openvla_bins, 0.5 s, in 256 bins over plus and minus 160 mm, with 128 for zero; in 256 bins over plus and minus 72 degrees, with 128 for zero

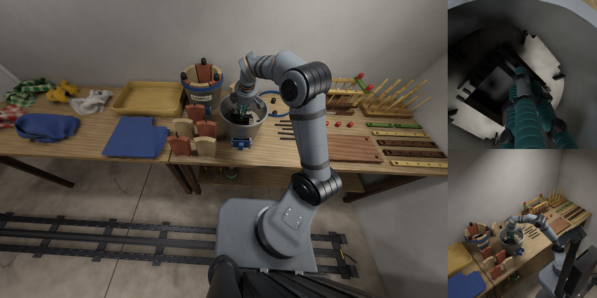R 97 -189 806, 1 35 94, 5 -94 35, 22. Base. Camera 675, 0 -54 -84

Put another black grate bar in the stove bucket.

160 100 65 125 128 128 49 128 128 128
